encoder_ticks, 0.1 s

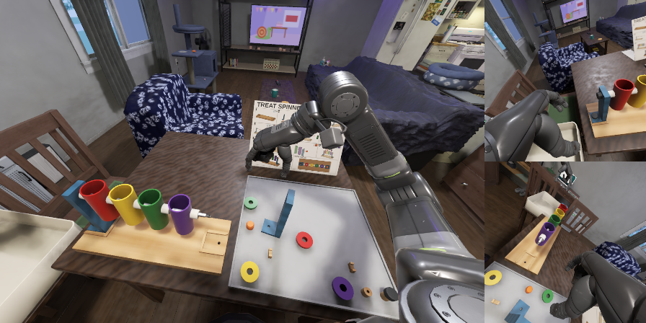R joints 60 55 -21 124 92 -95 3, 386 -211 272, 0 0 -100, 57 82 0, 48, tips 15 3 125, 15 89 126, 6 43 74, -10 41 66, -21 39 59. L joints 72 72 -41 85 100 -79 3, 505 410 277, -8 -34 -94, -97 25 -1, 68, tips 15 -5 124, 24 -88 125, 6 -88 126, -10 -40 66, -21 -39 60. Torso joints 234. Base. Head -21 37. Camera 121 -31 579, 69 -29 -67, -36 -93 4
2728,2672,1809,3464,3095,964,2077,48,15,3,125,15,89,126,6,43,74,-10,41,66,-21,39,59,2864,2867,1584,3014,3191,1151,2078,68,15,-5,124,24,-88,125,6,-88,126,-10,-40,66,-21,-39,60,234,0,0,2048,1804,2466

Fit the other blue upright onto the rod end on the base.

2708,2674,1827,3433,3160,955,1951,41,15,7,125,15,85,126,6,43,73,-10,40,65,-21,39,60,2864,2867,1584,3014,3191,1151,2078,69,15,-4,124,24,-89,125,6,-88,126,-10,-40,66,-21,-39,60,234,0,0,2048,1805,2466
